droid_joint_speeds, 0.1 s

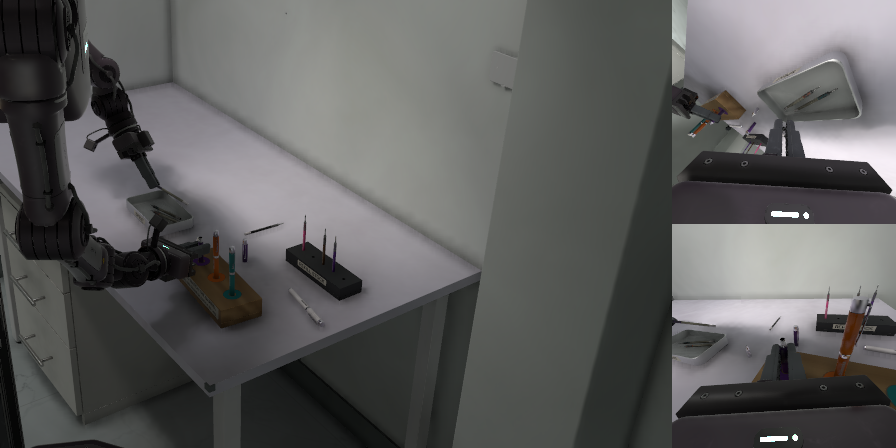R joints 1 2 -80 53 39 19 -156, 324 163 75, 72 66 -21, 68 -74 0, 9. L joints -53 62 4 82 -27 30 -129, 238 444 90, 42 -50 -76, 33 86 -39, 5. Torso joints 899. Base. Camera 204 -1386 998, 22 85 -48, 97 -22 6

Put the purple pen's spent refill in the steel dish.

[0.00, 0.00, 0.00, 0.00, 0.00, 0.00, 0.00, 1.00, 0.46, 0.15, -0.76, -0.39, 0.48, 0.42, -1.38, 1.00, 0.000, 0.000, 0.000, 0.00]
